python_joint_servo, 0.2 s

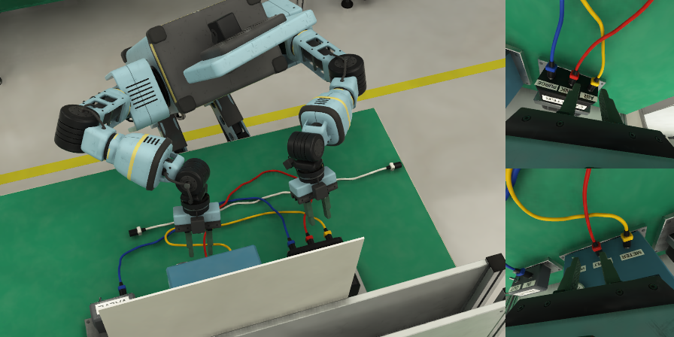R joints 1 137 47 100 98 -71 70, 620 -315 106, 43 -18 -88, 39 92 0, 36. L joints 150 5 -92 64 -95 83 -123, 689 -7 110, 47 -3 -88, 7 100 0, 36. Torso joints 191. Base. Camera 1422 -661 1712, -49 30 -82, 51 86 1
right.servo_j([0.017, 2.396, 0.825, 1.750, 1.710, -1.236, 1.228])
right.gripper.move(0.036)
left.servo_j([2.617, 0.081, -1.605, 1.123, -1.659, 1.444, -2.153])
left.gripper.move(0.036)
torso.move(0.191)
base.move(0.000, 0.000, 0.000)

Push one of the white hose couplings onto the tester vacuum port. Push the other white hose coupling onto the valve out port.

right.servo_j([0.080, 2.400, 0.800, 1.785, 1.724, -1.316, 1.380])
left.servo_j([2.667, 0.145, -1.638, 1.205, -1.642, 1.503, -1.996])
